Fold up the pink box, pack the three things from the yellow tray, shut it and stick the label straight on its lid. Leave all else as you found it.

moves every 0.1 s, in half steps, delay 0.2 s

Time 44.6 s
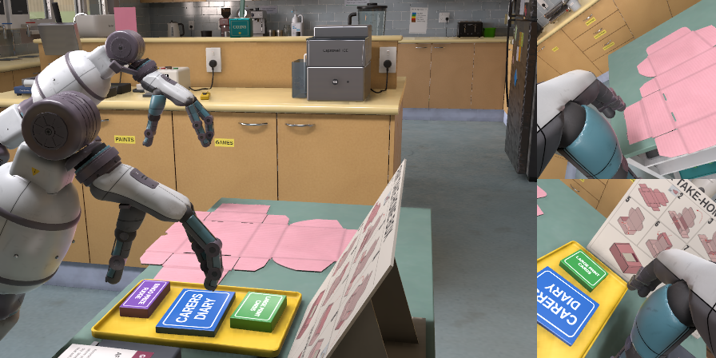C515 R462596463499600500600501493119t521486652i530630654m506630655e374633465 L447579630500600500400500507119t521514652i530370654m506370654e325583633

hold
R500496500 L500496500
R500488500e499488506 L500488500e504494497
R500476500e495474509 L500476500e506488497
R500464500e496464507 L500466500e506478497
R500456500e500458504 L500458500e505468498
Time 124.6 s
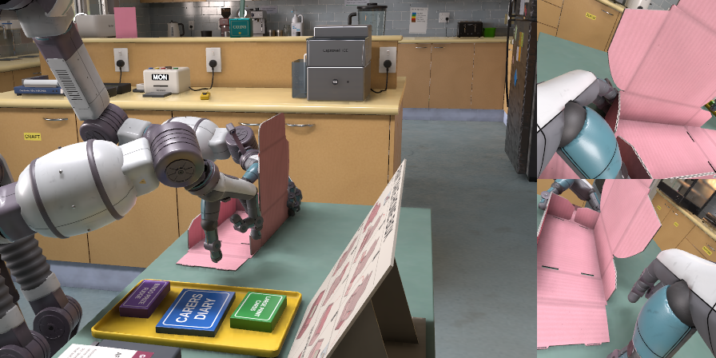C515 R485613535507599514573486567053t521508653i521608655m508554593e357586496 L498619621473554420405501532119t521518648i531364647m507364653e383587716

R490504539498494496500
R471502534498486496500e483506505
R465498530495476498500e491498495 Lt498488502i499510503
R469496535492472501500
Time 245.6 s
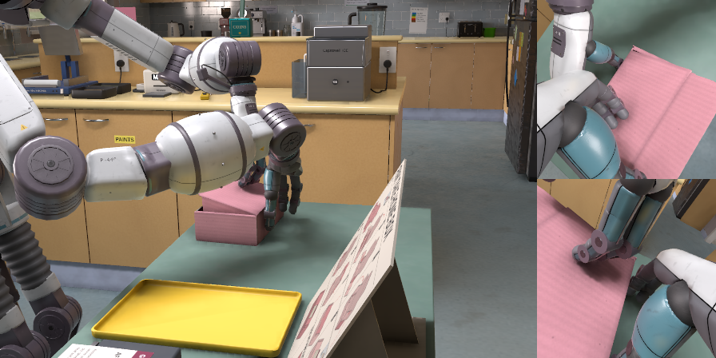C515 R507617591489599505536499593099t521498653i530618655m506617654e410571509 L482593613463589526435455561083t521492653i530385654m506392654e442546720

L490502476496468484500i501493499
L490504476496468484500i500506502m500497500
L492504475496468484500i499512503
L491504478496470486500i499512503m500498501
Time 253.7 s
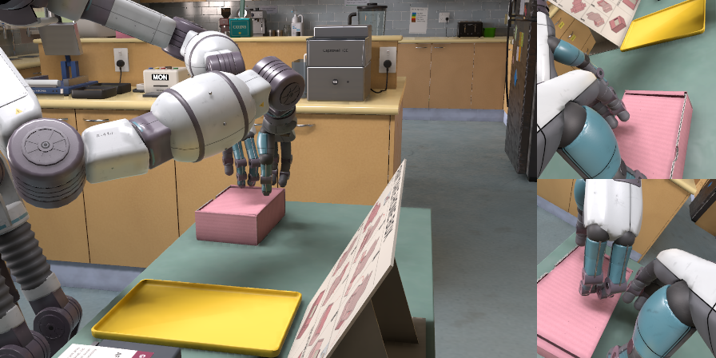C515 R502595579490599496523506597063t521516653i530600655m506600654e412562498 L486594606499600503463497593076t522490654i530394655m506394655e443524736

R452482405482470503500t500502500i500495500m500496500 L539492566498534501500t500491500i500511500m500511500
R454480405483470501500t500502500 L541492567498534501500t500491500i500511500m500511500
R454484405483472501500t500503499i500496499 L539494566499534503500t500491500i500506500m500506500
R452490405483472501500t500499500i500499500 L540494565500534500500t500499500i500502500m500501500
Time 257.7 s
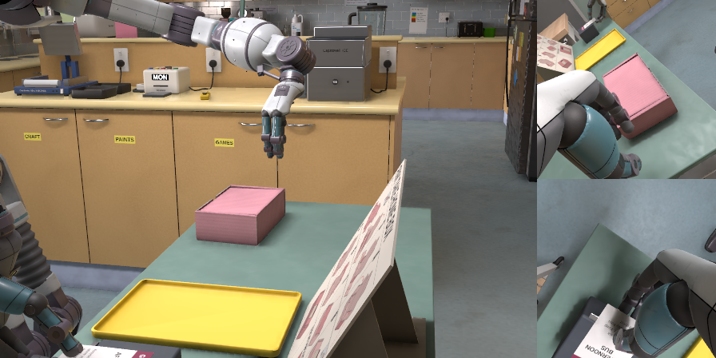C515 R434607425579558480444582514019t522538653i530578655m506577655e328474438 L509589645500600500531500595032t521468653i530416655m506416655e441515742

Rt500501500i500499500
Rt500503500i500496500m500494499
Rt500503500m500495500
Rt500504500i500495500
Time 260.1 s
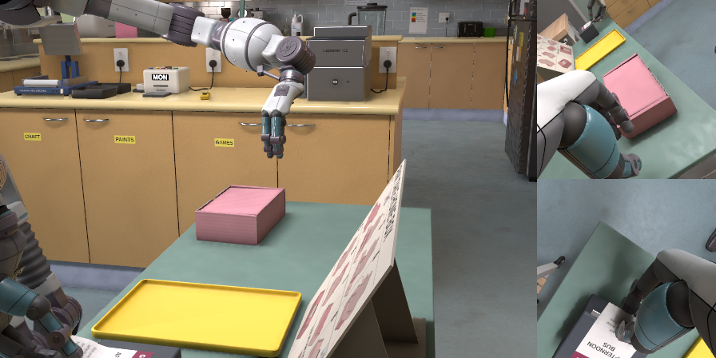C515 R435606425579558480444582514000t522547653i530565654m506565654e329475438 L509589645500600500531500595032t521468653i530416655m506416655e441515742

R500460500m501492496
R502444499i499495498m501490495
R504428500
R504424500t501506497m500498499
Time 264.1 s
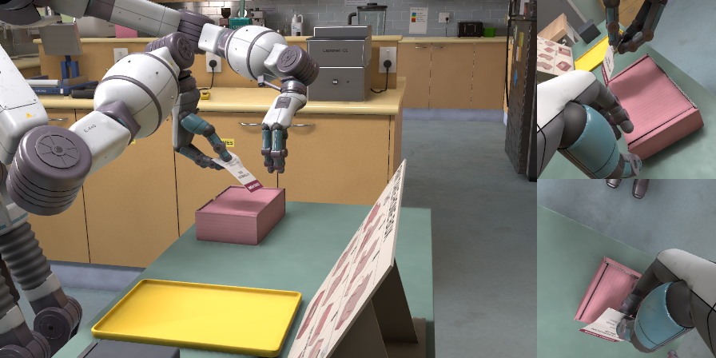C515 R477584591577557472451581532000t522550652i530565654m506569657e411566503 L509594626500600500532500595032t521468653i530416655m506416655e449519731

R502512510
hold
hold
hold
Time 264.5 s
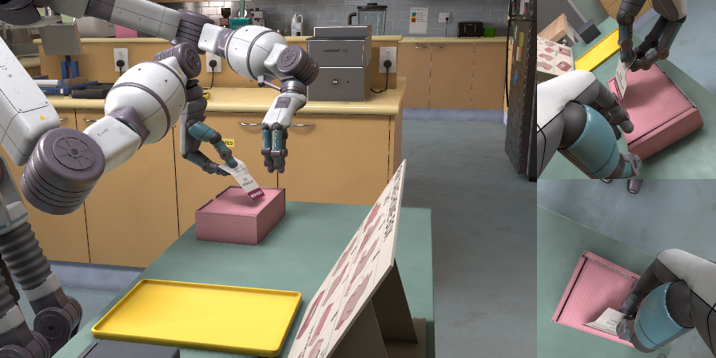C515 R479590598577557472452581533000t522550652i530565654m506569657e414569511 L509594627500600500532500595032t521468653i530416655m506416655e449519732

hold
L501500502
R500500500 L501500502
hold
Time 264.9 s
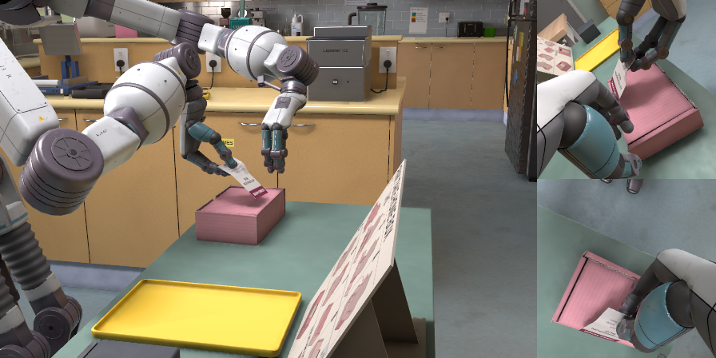C515 R479590598577557472452581533000t522550652i530565654m506569657e414569511 L509594627500600500532500595032t521468653i530416655m506416655e449519732

hold
R500510500502496490500
R497520499506492482500
R495524498506490478500
R495520498504490479500
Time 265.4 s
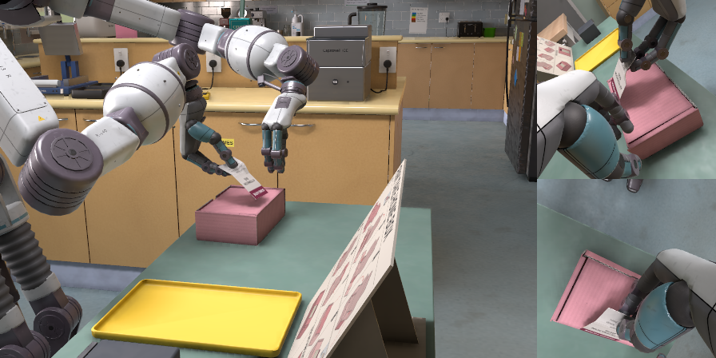C515 R479590598579555473454582533000t522550652i530565654m506569657e413569510 L509594627500600500532500595032t521468653i530416655m506416655e449519732

R497514499503494486500
hold
R501500502500498500500
hold
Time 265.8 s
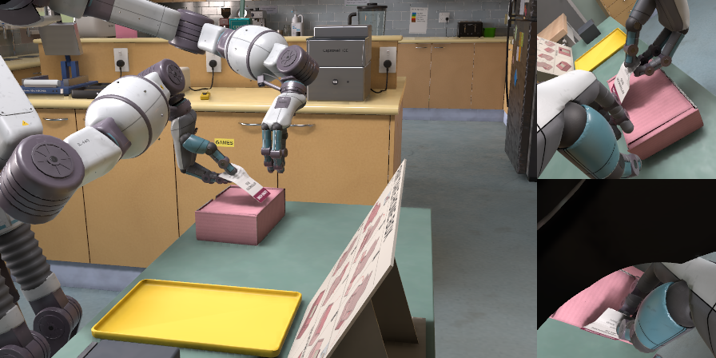C515 R479594598587545479463587533000t522550652i530565654m506569657e407570503 L509594627500600500532500595032t521468653i530416655m506416655e449519732

R500502500 L498502494
R502510499502502504500 L487504469
R504518498500504506500 L477508440
R498522501 L474510427e520510466
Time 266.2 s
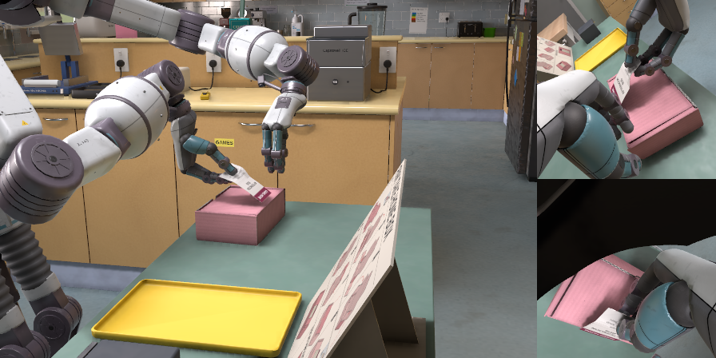C515 R479594598587545480463587533000t522550652i530565654m506569657e407570503 L509594626500600500532500595032t521468653i530416655m506416655e449520731

R492524501501500502500 L475510424e523508462
R490524502501500502500 L475506424e522510460
R490522502502500504500 L471510425e520514459
R494512502 L471508425e520514459
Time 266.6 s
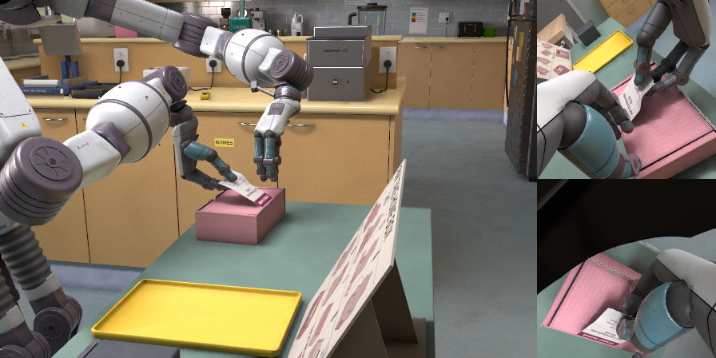C515 R479598598586547479461586534000t522550652i530565654m506569657e406571504 L505596614500600500532500595032t521468653i530416655m506416655e453522725

L475512430e517514458
L481522449e512516467
L490526472
L496526491
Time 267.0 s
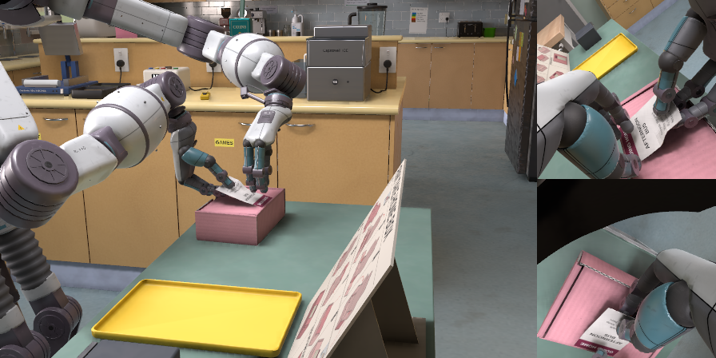C515 R477602598585549479460585534000t522550652i530565654m506569657e404572504 L498598596500600501532500595032t521468653i530416655m506416655e457525716

L499518498
L501512502
L498512501
L500510500
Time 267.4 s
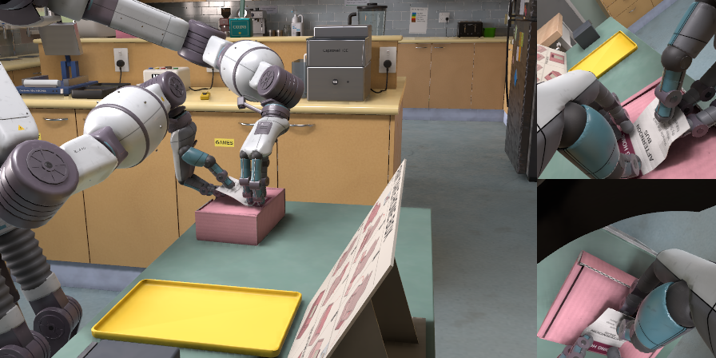C515 R477602598585549479460585534000t522550652i530565654m506569657e404572504 L497603592500600500532500595032t521468653i530416655m506416655e458527712

hold
hold
hold
Lt499499500
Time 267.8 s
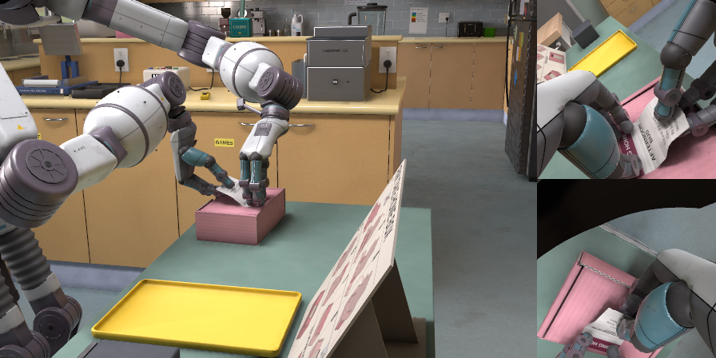C515 R477602598585549479460585534000t522550652i530565654m506569657e404572504 L497603592500600500532499595033t522469653i530416655m506416654e458528712

hold
R502498499
hold
R502498499 Li500499500
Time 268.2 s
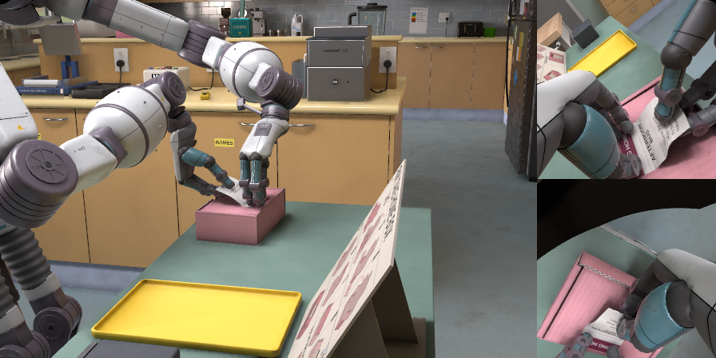C515 R477602598585549479460585534000t522550652i530565654m506569657e404572504 L497603592500600500532499595033t522469653i530416655m506416654e458528712

hold
hold
hold
Rt500504499i500496499m500499500 Lt499498500
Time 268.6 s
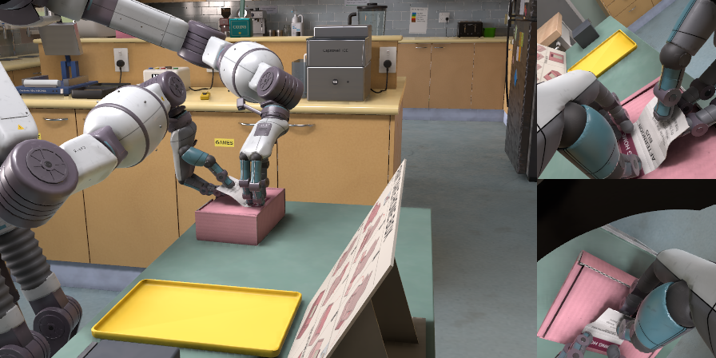C515 R477602598585549479460585534000t522550652i530565654m506569657e404572504 L497603592501600500532499595033t522469653i530416654m506416654e458528712

Rt499500500i500499500m500499500 Lm500499501
Rt500499500i500501500m500501500
hold
Rt500499500i500502500m500502500
Ri500502500
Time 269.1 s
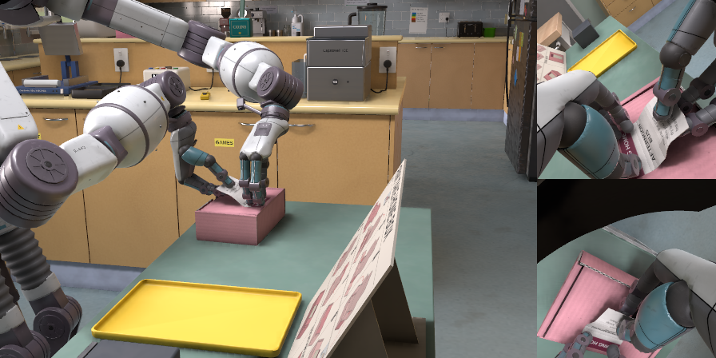C515 R477602598585549479460585534000t521549652i530565654m506569657e404572504 L497603592501600500532499595033t522469653i530415654m506416654e458528712

Rt500495500i500506500m500505499
Rt500493501i500510500m500506498 Lm500498500
Ri499511500m500504498
Ri499509500
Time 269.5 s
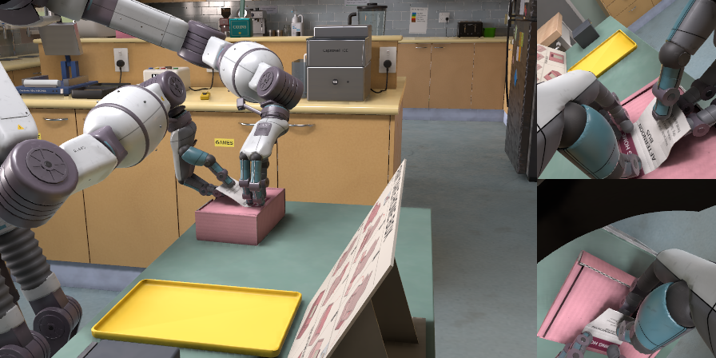C515 R477602598585549479460585534002t521547652i530568654m506572657e404572504 L497603592501600500532499595033t522469653i530415654m506416655e458528712

Ri499505501m500500499
Ri500499500 Li500501500
Ri500496500m500500498
Rm500500499 Lt498498499m500500501
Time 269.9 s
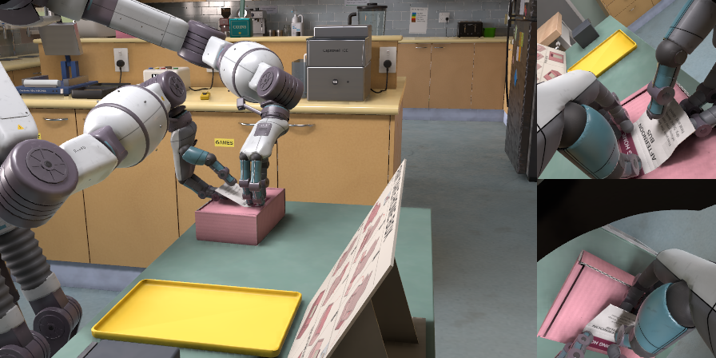C515 R477602598585549479460585534016t521542653i529579654m506576655e404572504 L497603592501600501532499595033t522468653i530415654m506415654e458528712

hold
Rm500499499
Lt499499500
R494500502
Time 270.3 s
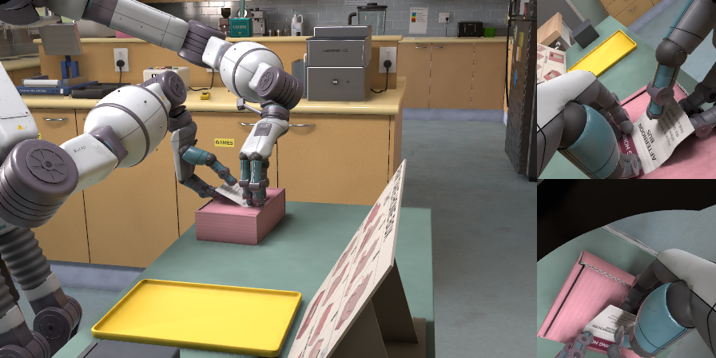C515 R477602598585549479460585534014t521541653i529575654m506575654e404572504 L497604592500600500532499595032t521468653i530416654m506416654e458528712

R485500506
R475498508
R470496511m501499499 Lt499500500
R462494514e487514510 Li500499500
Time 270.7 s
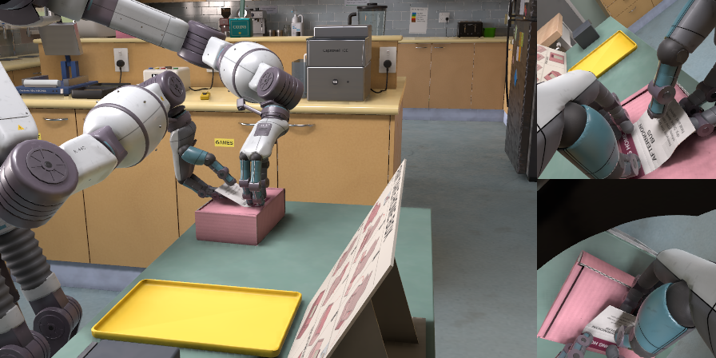C515 R477602598585549479460585534014t521541653i529575654m506576655e404572504 L497603592500600500532500595031t521467653i530416654m506416654e458528712

R453490517
R454486493t500496500i500504500m500502498 Lt498502500
R461484449t500492500i500508500m500507499 Lt500502501m500498501
R468486414t500489500i500510500m500513499 L501504502
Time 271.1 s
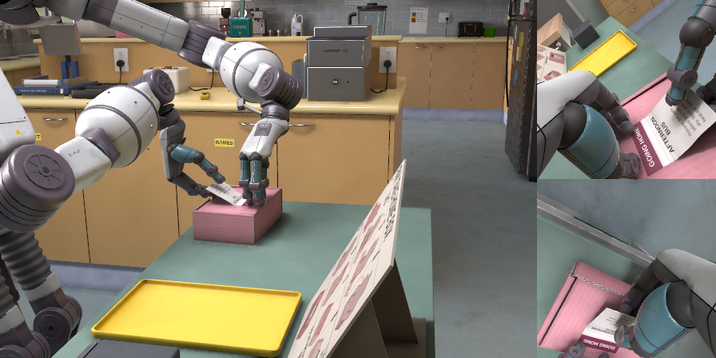C515 R471601600585549479460585534014t521541653i529575654m506576655e402574505 L497603592500600500532500595030t521467653i530417654m506416655e458528712

R470486402t500488500i500511500m500516500 L500494500
R471484404t500488500i500511501m499518500 L491488504
R470484407t500488500i500511501m499518500 L476486510m500500499
R467486410t500490500i500509500m499515499 L463494515m500501499
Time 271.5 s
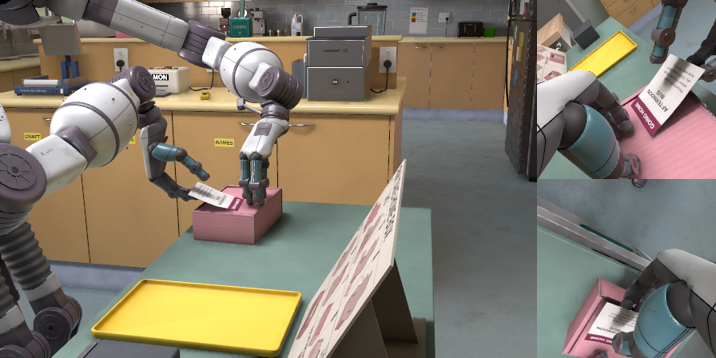C515 R461597586585549480460585535035t521531653i529585654m506588653e393570490 L497603592500600500532500595033t521468654i530416654m506415655e458528713

R466486408m500510500 L459502515
R476488428m500504500 L468508511t501500499e490498517
R489496463m500499501 L484514502e496500506
Rm500496501 L498518501e499504498
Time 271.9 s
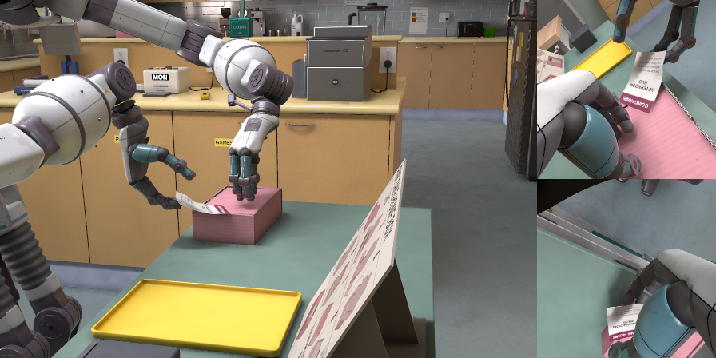C515 R454593566585549480460585534063t521519653i529597655m505607653e380559471 L491601595501600500532500595033t521469654i530416654m506415655e455527717

Rm500495501 L503522501
Rm500494501 L503512501
Rm500495500 Lt499498500i500502500m500501500
Rm500495500 L500506500t500492499i500505499m500503500
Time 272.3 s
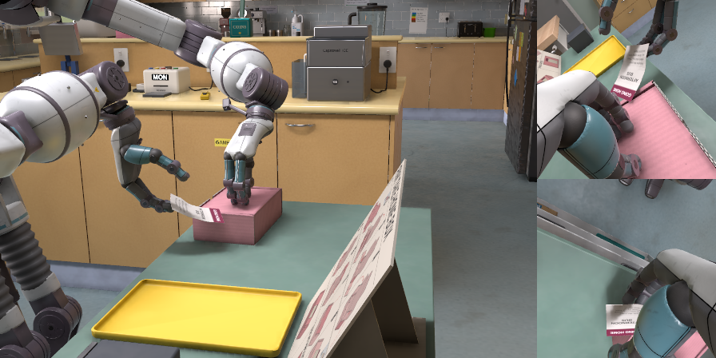C515 R453593561585549480460585534064t521517653i529598654m506605654e377555467 L489604595500600500532500595033t522468653i530416654m506416654e455527718

R502500499m500496500 L501496502t500487497i500509498m500504499
L491488504t501486497i500508498m500504499
L472484510t499506501i500496501m500498500
L457490516
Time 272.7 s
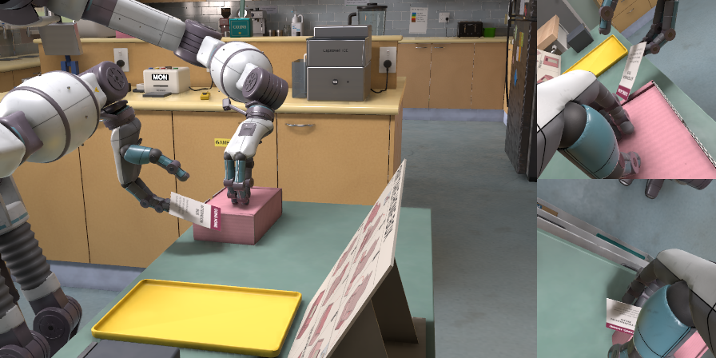C515 R453593561585549479460585534061t521517653i529598654m506599654e377555467 L488604595500600500532500595023t522462652i530420654m506418654e455527718

L450500516
L463506511
L483514505i500499500
L498516501e500502500
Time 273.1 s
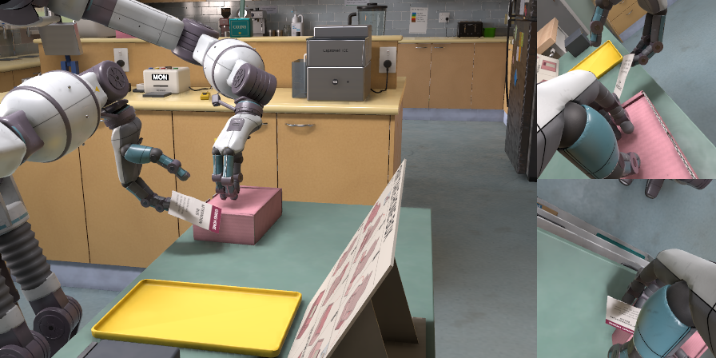C515 R453593562585549479460585534060t521517653i529598654m506597654e377555467 L481602598501600500532500595030t521467653i530417654m506416654e452527723

L500518500e503502497
Rm501501500 L500512500
L498510501
hold
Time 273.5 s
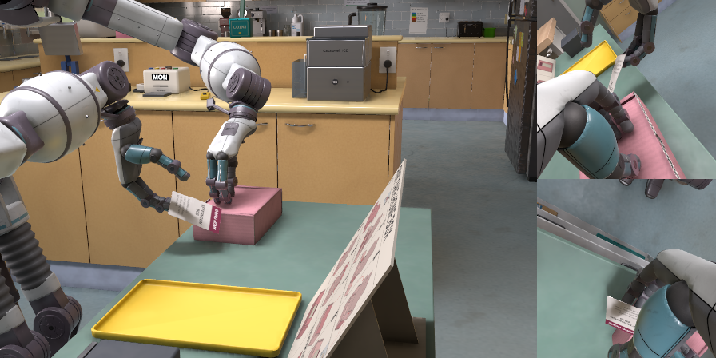C515 R453593561585549479460585534060t521517653i529598654m506597654e377556467 L479604599500600500532500595032t521468653i530416654m506416654e451527724

hold
Rm500501501 Lt501500501
hold
Rm499500500
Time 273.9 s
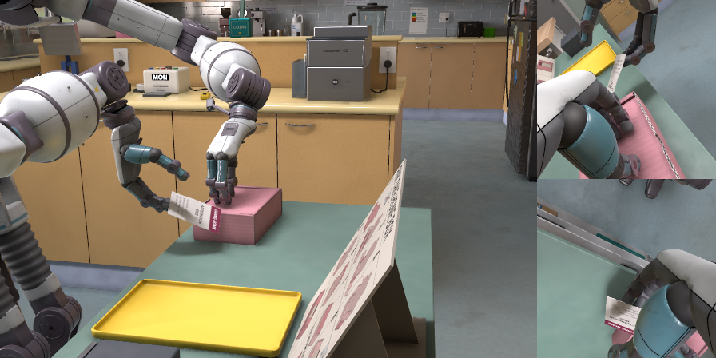C515 R453593562585549479460585534060t521517653i529598654m507598654e377556467 L479604599501600500532499595032t521468653i530416654m506416654e451527724

hold
hold
hold
R502502504t500502500i500499500m500498500 L503486503
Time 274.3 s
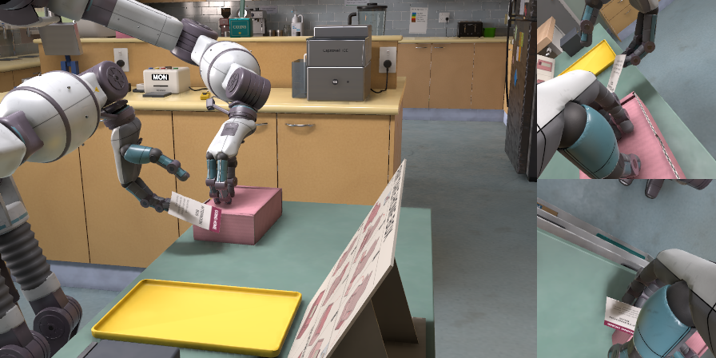C515 R453593562585549479460585534061t521517653i529598654m506599655e377556467 L479604599501600501532499595032t521468653i530416654m506416654e451527724

R501504508t501503500m500499500 L508464510
R501504513t501506500i500496500m500498500 L524460520
R497504514t501506500 L535474533
R496506512t500507499i500496499m500498499 L541488541
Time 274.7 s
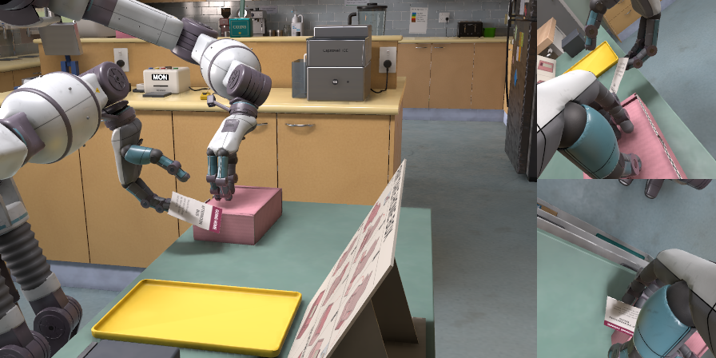C515 R453593562585549479460585534059t521518653i529597654m506598655e378556468 L479602599500600501532499595032t521468654i530416654m506416654e451526725

R498506512t500502500i500499500m500499500 L544492542
R500506511t500503500i500498500m500499500 L546494542e495486513
R498506512t500499500i500501500 L546496542e498486510
R498506512t500502500i500499500 L543494541e498488510
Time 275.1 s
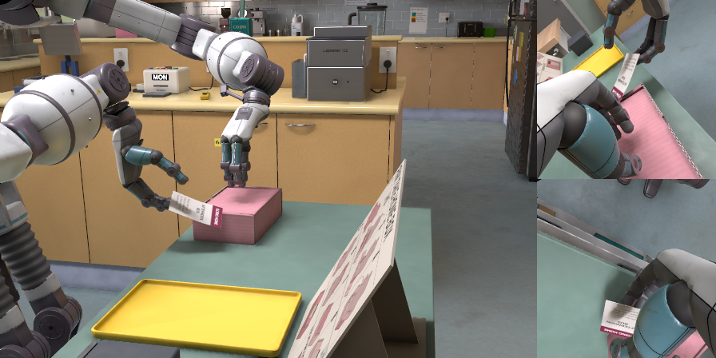C515 R453594565585549479460585534049t522525653i529593654m506596654e379558470 L488597608500600500532500595032t522468654i530416654m506416654e450523729

R498506512t500499500i500501500 L543496541
R498504512t500501500i500499500 L546494542
R498504512t500499500i500501500m500501500 L544494542
R498506512t500501500i500499500m500500499 L544496542
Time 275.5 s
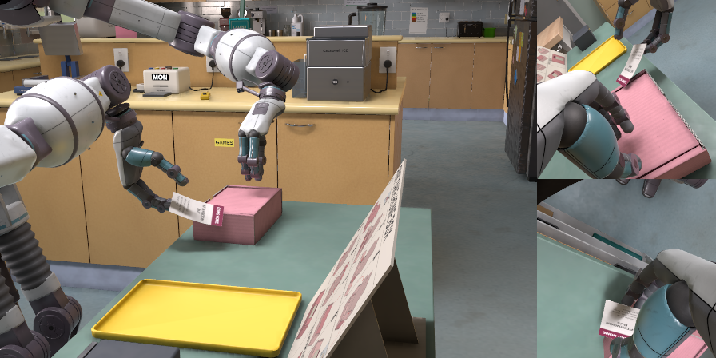C515 R453595567585549479460585534048t522526653i529593654m506595654e380560472 L497595616500600500532500595032t522468654i530416654m506416654e449521731

R500504511t500499500i500501500m500501500 L540496539
R499504513t500501500i500499500m500499500 L527496523
R499504513t500499500i500501500m500501500
R498506512t500501500i500499500m500499500
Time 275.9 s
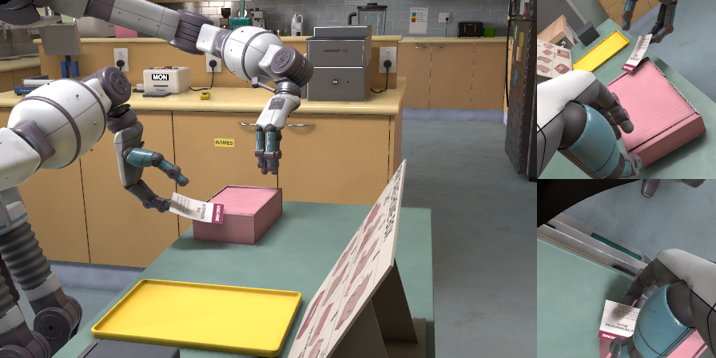C515 R452596570585549479460585534048t522526653i529593654m506595654e381562474 L506594626500600500532500595032t522468654i530416654m506416654e448520732

R498506510t500499500i500501500m500501500
R498506510t500501500i500499500m500499500
R500504511t500502500
Rt500507499i500494500m500495500
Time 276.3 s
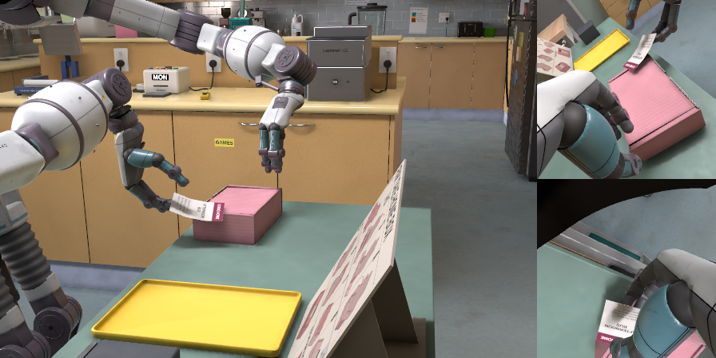C515 R452597573585549479460585534048t522526653i529593654m506595654e382564476 L508594626500600500532500595032t522468654i530416654m506416654e448520732

Rm500495500
R500502500t500506499i500494500m500495500
Rt500504500i500495500m500495500
R498500501t500504500
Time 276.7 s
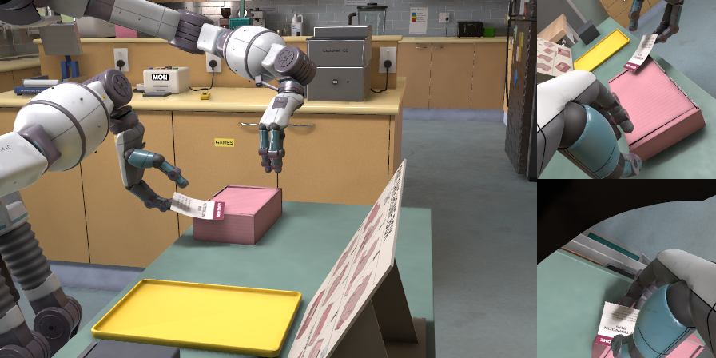C515 R452598574585549479460585534039t522531652i529589654m506592654e382565478 L508594626500600500532500595032t522468654i530416654m506416654e448520732

Rt500504500i500496500m500496500
R500500500t500504499i500496499m500496499
Rt500504499i500496499m500496499
Rt500504499i500497499m500496499
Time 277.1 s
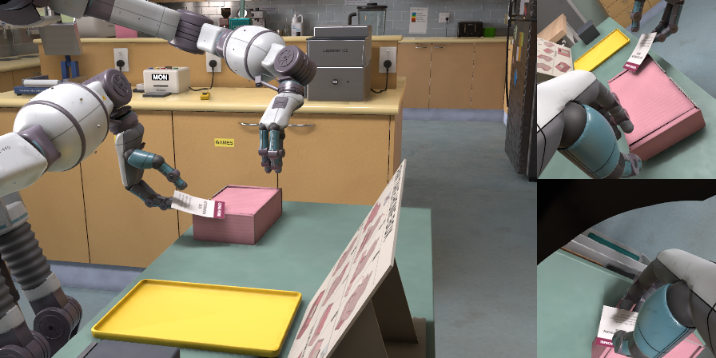C515 R452598574585549479460585534030t522535652i529584654m506587654e382565478 L508594626500600500532500595032t522468654i530416654m506416654e448520732

Rm500498500
Rt500502500i500498500m500498500
hold
Rt500502500i500498500m500498500
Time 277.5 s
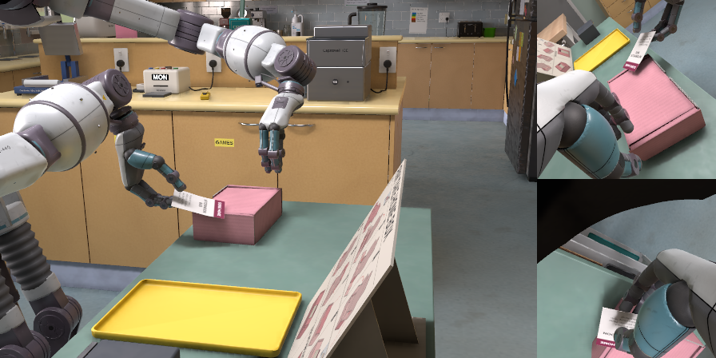C515 R452598574585549479460585534021t522540651i529579653m506582653e382565478 L508594626500600500532500595032t522468654i530416654m506416654e448520732

Ri500498500
Rt500502500m500498500
Ri500498500
Rt500502500m500498500
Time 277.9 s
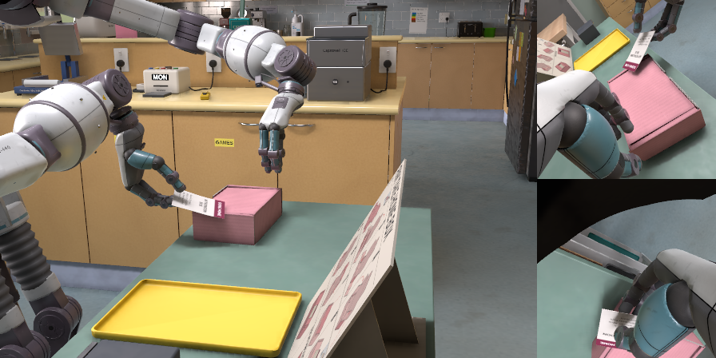C515 R452598574585549479460585534018t522541651i529578653m506581653e382565478 L508594626500600500532500595032t522468654i530416654m506416654e448520732

Ri500498500
Rt500502500m500498500
Ri500498500
Rt500502500m500498500
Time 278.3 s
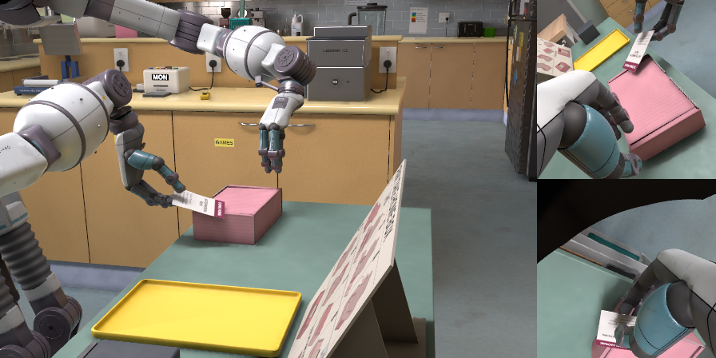C515 R452598574585549479460585534013t523544651i529575653m506578653e382565478 L508594626500600500532500595032t522468654i530416654m506416654e448520732

Ri500498500
Rt499502500m500498500
Ri500498500
Rt500502500m500498500
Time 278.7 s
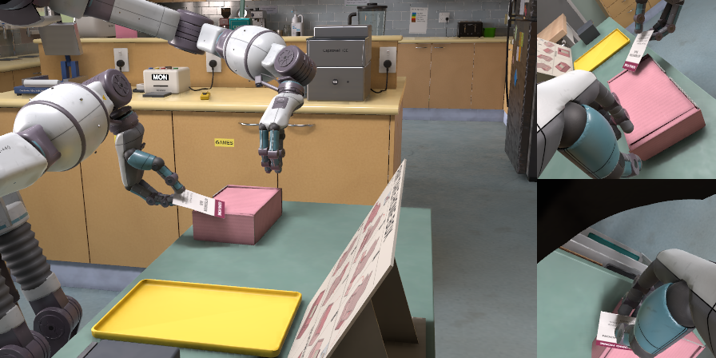C515 R452598574585549479460585534010t523545651i529574653m506577653e382565478 L508594626500600500532500595032t522468654i530416654m506416654e448520732

Rt500502500i500498500
Rm500498500
Rt499493502i501504501m500501501
hold
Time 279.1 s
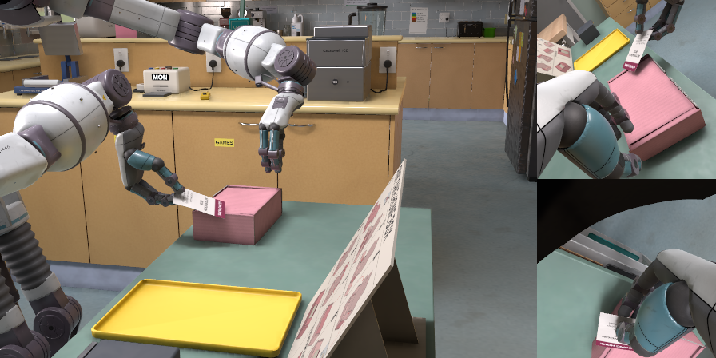C515 R452598574585549479460585534005t522547651i529571653m506575653e382565478 L508594626500600500532500595032t522468654i530416654m506416654e448520732

Rm500502502
hold
hold
hold
